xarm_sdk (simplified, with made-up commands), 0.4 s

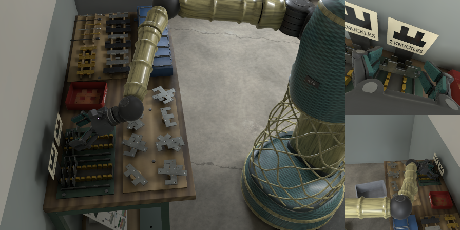R 1009 -373 70, 78 -44 -45, -49 -87 0, 99. Camera 1198 471 1038, -40 -54 -74, -80 60 -1
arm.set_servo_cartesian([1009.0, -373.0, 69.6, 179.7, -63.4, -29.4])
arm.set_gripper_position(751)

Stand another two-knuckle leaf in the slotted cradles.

arm.set_servo_cartesian([1013.3, -374.8, 64.9, 180.2, -65.9, -31.4])
arm.set_gripper_position(686)
